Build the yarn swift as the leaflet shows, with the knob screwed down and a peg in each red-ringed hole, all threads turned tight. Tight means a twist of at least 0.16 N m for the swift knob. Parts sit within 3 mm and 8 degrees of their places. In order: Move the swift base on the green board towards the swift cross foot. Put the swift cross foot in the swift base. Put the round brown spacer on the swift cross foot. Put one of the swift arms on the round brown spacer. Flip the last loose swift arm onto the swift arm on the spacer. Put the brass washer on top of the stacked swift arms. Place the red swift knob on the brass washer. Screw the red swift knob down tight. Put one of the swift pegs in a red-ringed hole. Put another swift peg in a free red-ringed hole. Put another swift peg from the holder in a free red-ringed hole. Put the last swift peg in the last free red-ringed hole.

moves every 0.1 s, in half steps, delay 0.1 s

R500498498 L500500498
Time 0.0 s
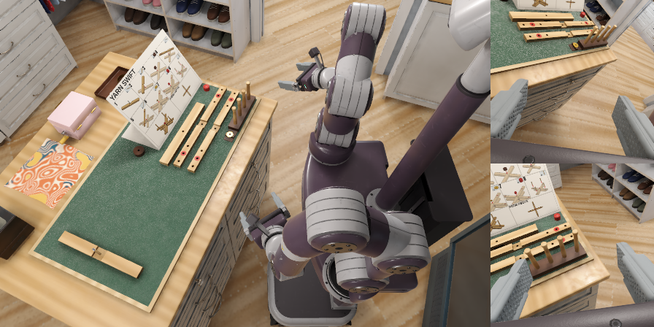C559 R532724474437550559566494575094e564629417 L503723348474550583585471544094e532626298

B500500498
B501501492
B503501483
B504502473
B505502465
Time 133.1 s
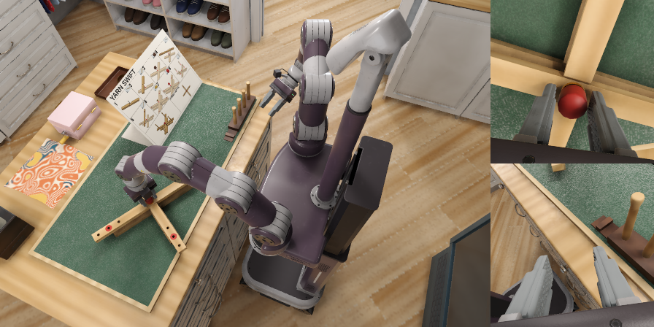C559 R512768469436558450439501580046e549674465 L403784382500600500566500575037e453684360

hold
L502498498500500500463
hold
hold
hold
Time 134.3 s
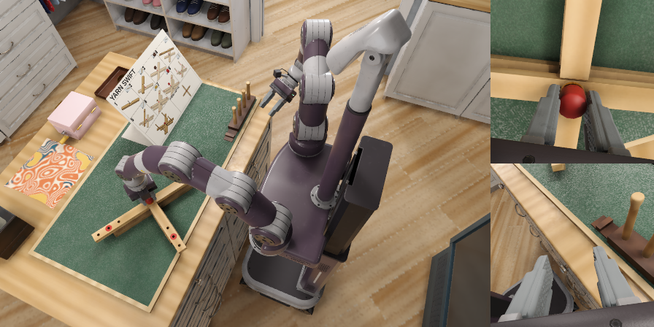C559 R512768469436558450439501580046e549674465 L403784382500600500589500546029e453684360

L500498498500608500500
L500498498500608502500
L500498498500606502500
L500500498500606502500
L500500498500608502500
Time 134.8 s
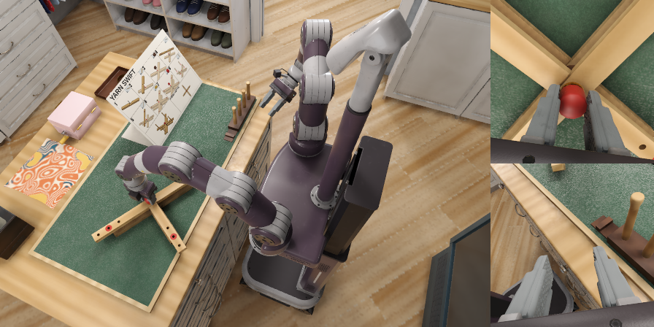C559 R512768469436558450439501580046e549674465 L403784382500600500588500452029e453684360

L500500498500608502500
L500500498500608502500
L500498498500608500500
L500498498500608500500
L500498498500608502500
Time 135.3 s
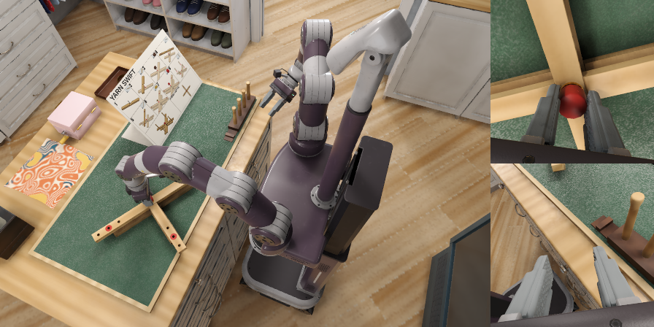C559 R512768469436558450439501580046e549674465 L403784382500600500510500400029e453684360

L500498498500606502500
L500498498500606502500
L500498498500608500500
L500498498500608502500
L500500498500608502500
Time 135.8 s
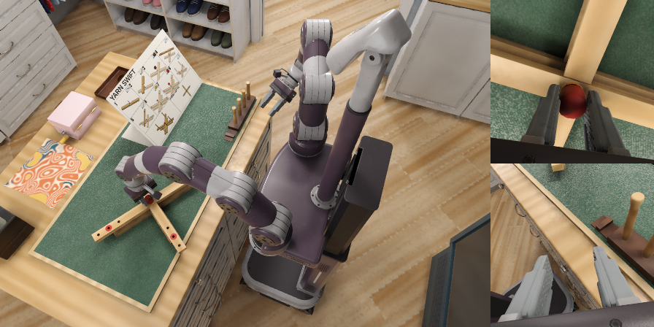C559 R512768469436558450439501580046e549674465 L403784382500600501423501436029e453684360

L500500498500608502500
L500500498500608502500
L500498498500608502500
L500498498500606502500
L500498498500608502500
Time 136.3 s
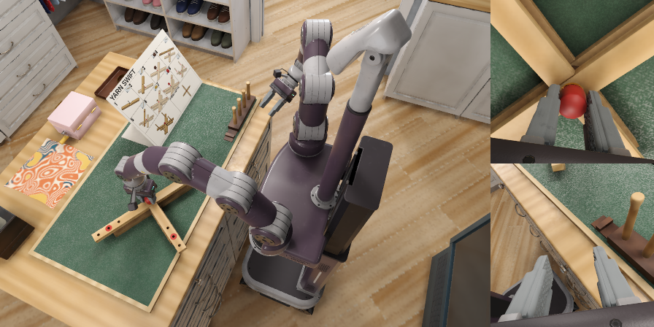C559 R512768469436558450439501580046e549674465 L403784382501600501404500528029e453684360

L500498498500608502500
L500498498500608502500
L500498498500608502500
L500500498502608502500
L502500498502600502514
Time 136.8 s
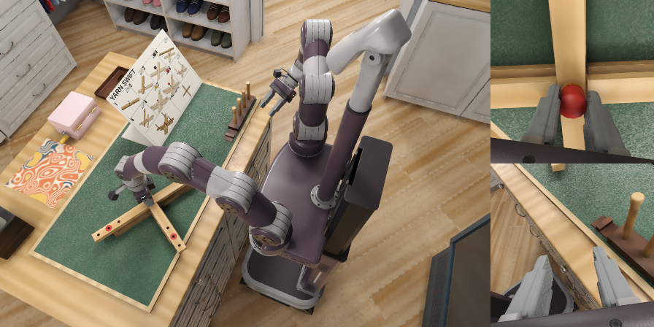C559 R512768469436558450439501580046e549674465 L403784382501600500470500595029e453684360

L502498498502564502508
hold
L500498498500504502500
L500498498500492500500
L502498498500454500500
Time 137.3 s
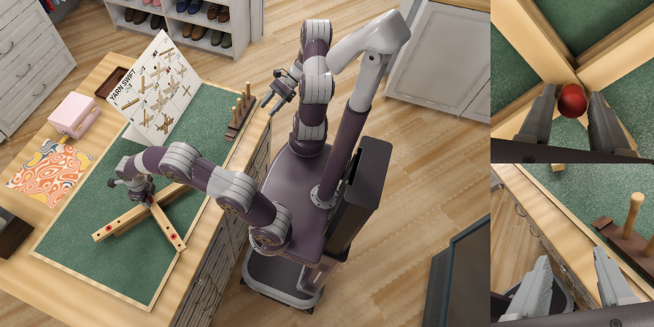C559 R512768469436558450439501580046e549674465 L403784382500600500518500598037e454684360

L502500498502410500500
L502500498502388500500
L500498496500384500500
L500498496500386498500
L502498498500386498500
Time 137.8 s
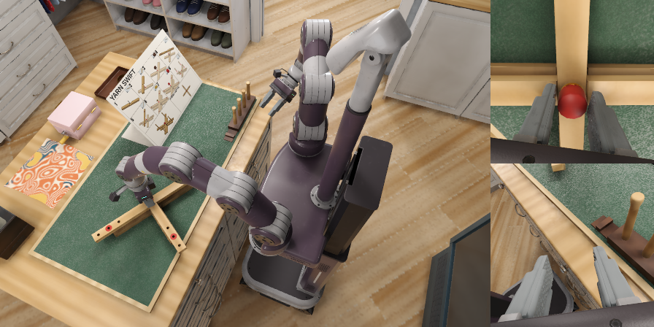C559 R512768469436558450439501580046e549674465 L403784381500600500447499585037e454684360

L502498498500384500500
L500498498500384500500
L500498498502386500500
L500498498502384500500
L502498498500384500500
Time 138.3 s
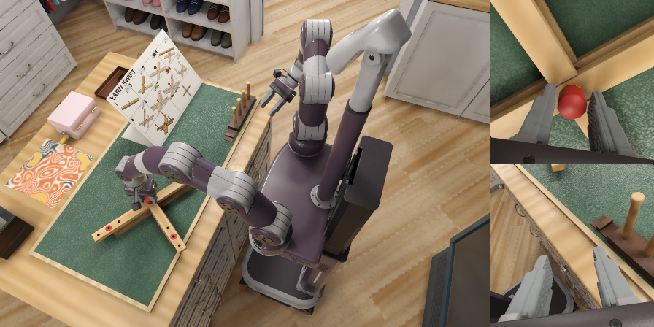C559 R512768469436558450439501580046e549674465 L403784381500600501400500497037e454684360

L502500498500384498500
L502500498502384498500
L500498498502386500500
L500498498500386500500
L502498498500384500500
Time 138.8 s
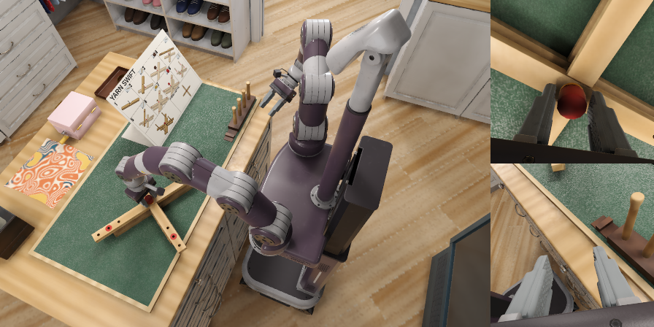C559 R512768469436558450439501580046e549674465 L403784381500600501453500412037e454684360

L502498498502384500500
L502498498502386500500
L500498498502386498500
L500498498502384498500
L500498498500384500500
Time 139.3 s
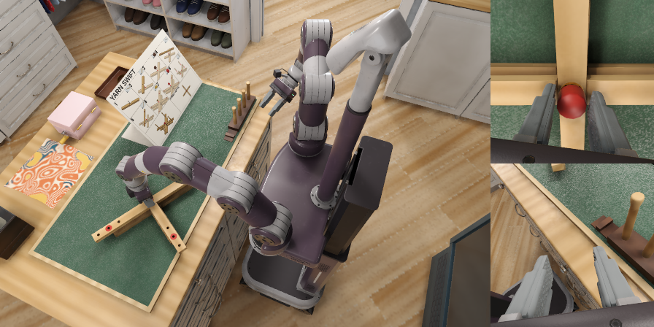C559 R512768469436558450439501580046e549674465 L403784382500600500553500415037e454684360

L502500498500384500500
L502500498502384500500
L502498498502386500500
L500498498500386500500
L500498498500386500500
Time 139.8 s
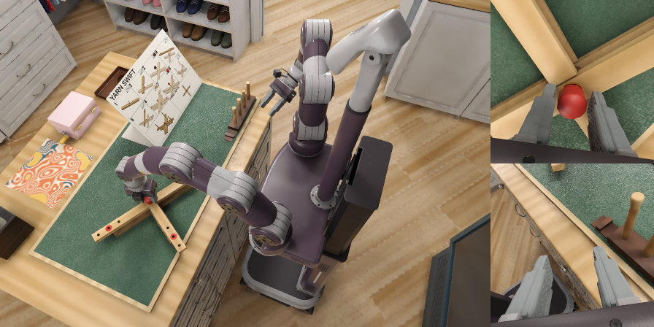C559 R512768469436558450439501580046e549674465 L403784381500600501600500503037e454684360

L500498498500384500500
L502498498502392500500
L502498498502430500500
L502498498500474500500
hold
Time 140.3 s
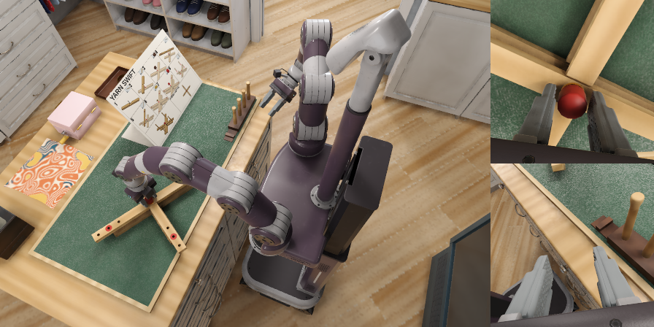C559 R512768469436558450439501580046e549674465 L403784382500600501558499581037e454684360

L500500498500500500463
hold
hold
hold
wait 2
L500498498500548500500
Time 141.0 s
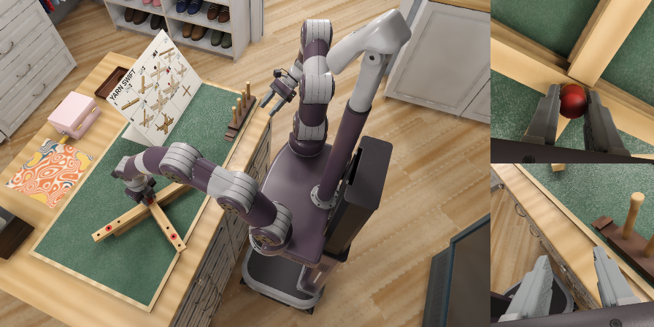C559 R512768469436558450439501580046e549674465 L403784382500600501557500582029e454684360

L500498498500594500500
L502498498500614502500
L502498498500614502500
L500498498500614500500
L500498498500614500500
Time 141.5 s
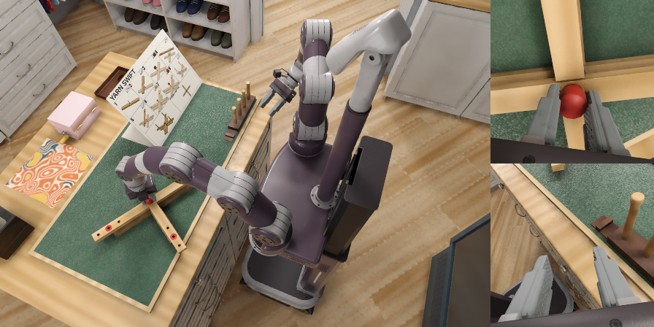C559 R512768469436558450439501580046e549674465 L403784382500600500597500522029e454684360

L500498498500616502500
L500498498500616502500
L500498498500616502500
L500498498500616502500
L500498498500614502500
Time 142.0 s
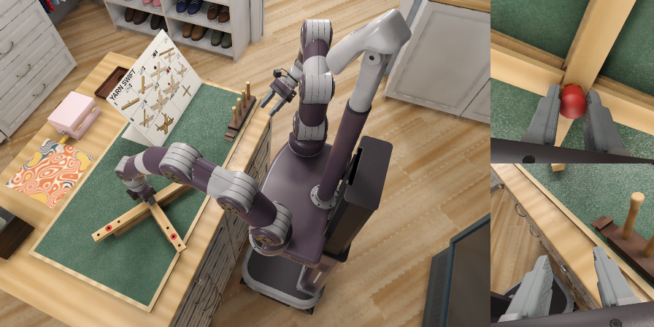C559 R512768469436558450439501580046e549674465 L403784382500600500568500427029e454685360

L500498498500614502500
L500498498500614502500
L502498498500616502500
L502498498500614500500
L502498498500614500500
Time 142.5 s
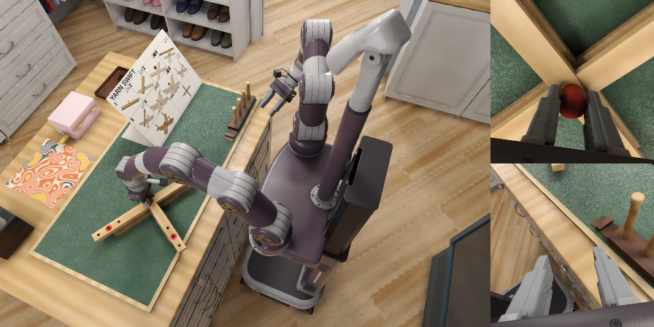C559 R512768469436558450439501580046e549674465 L403784382500600500471500404029e454684360

L500498498500616500500
L500498498500616502500
L500498498500614502500
L500498498500614502500
L500498498500614502500
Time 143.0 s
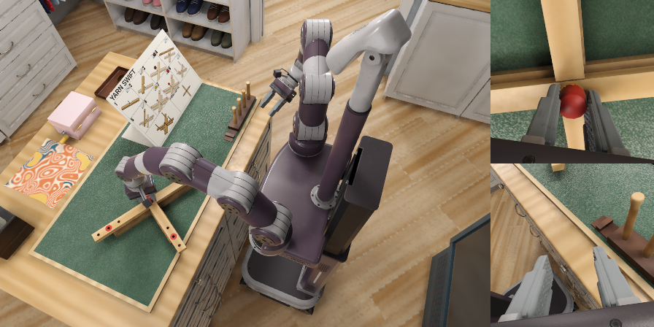C559 R512768469436558450439501580046e549674465 L403784382500600501403500477029e454685360

L500498498500616502500
L500498498500614502500
L500498498500614502500
L500498498500614504500
L500498498500616502500
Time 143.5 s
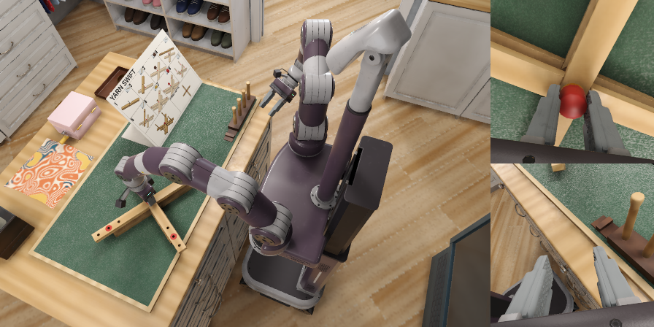C559 R512768469436558450439501580046e549674465 L403784382501600500431500572029e453685360

L500498498500616502500
L502498498502606502514
L502498498502568500508
L500498498500526500500
hold
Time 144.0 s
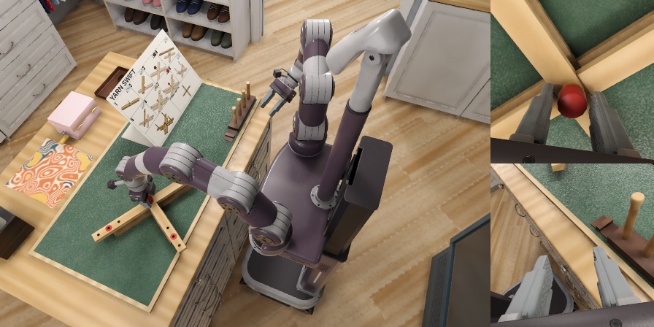C559 R512768469436558450439501580046e549674465 L403784382500600501515499599036e454685360

L502500498500492500500
L502500498500454500500
L502498498500414500500
L500498498502392500500
L502498496502388500500
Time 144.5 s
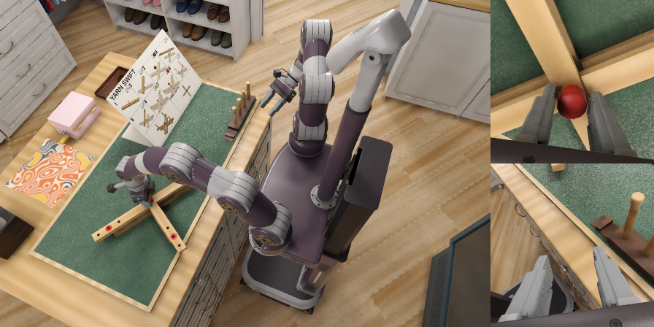C559 R512768469436558450439501580046e549674465 L403784382500600500486500599037e454685360

L502498496500388500500
L500498498500386500500
L500498500500386498500
L502498498502386498500
L502498498502388500500
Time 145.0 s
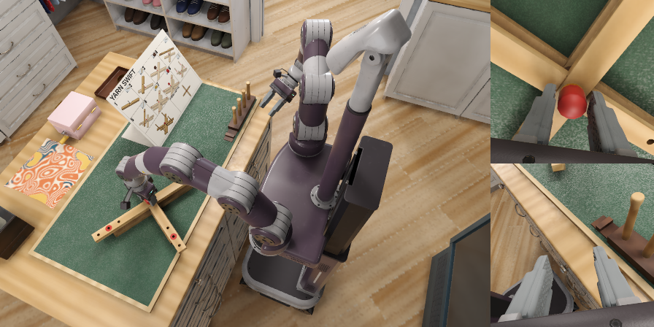C559 R512768469436558450439501580046e549674465 L403784382500600500408500539037e454685360

L502500498500388500500
L500498498500388498500
L500498498500386498500
L500498498500388500500
L502500498500388500500
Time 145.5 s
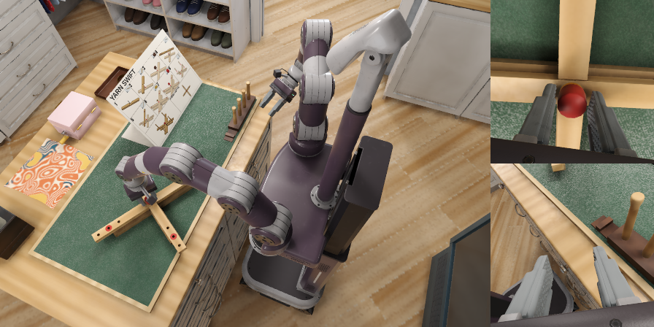C559 R512768469436558450439501580046e549674465 L403784382500600500419500442037e454685360

L502500498502388500500
L502498498502388500500
L502498496502386500500
L502498498502388498500
L500498498502388498500
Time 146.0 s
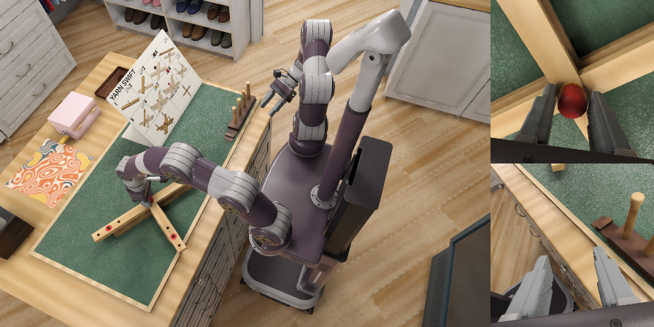C559 R512768469436558450439501580046e549674465 L403784382500600500507500400037e454685360

L500498498500388500500
L500500498500386500500
L502498498500386500500
L502498498502388500500
L502498498502390500500
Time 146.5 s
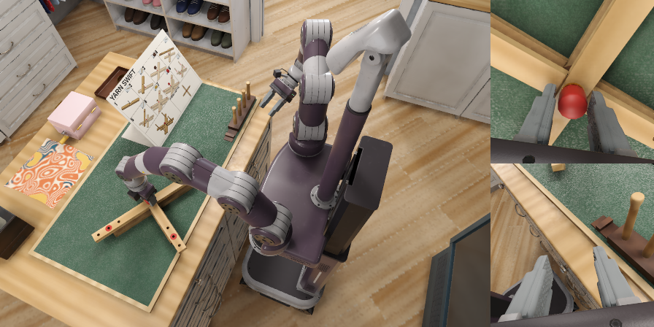C559 R512768469436558450439501580046e549674465 L403784382500600500589500455037e454685360

L500498498502388500500
L500498498500386500500
L502498498500386500500
L502500498500396500500
L502498498502434500500
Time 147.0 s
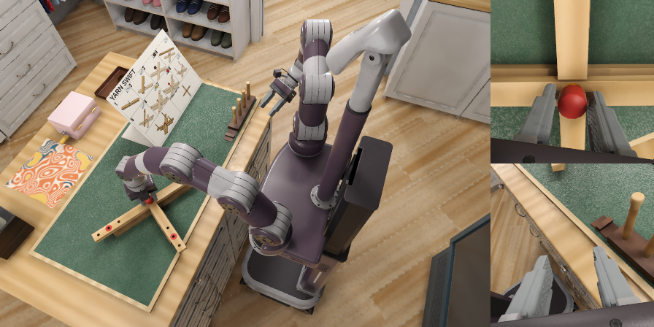C559 R512768469436558450439501580046e549674465 L403784382500600500585500552037e454685360

L500498498502474500500
L500498498500496500500
L500498498500500500463
hold
hold
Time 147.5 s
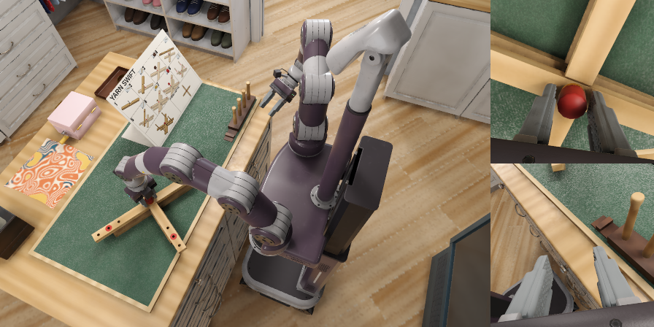C559 R512768469436558450439501580046e549674465 L403784382500600501566500575032e454685360

hold
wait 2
L502500496500544500500
L502500496500588500500
L502500496498608500500
L502500496498608502500
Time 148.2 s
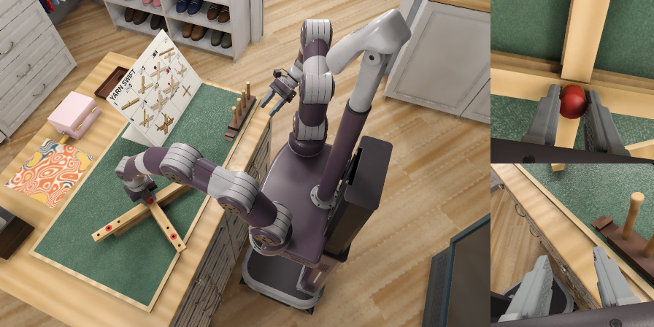C559 R512768470436558450439501580046e549674465 L403784382500600501586500552028e454685360

L502500496500608502500
L500500496500610500500
L500500496500608500500
L500500496500608502500
L500500498500610502500
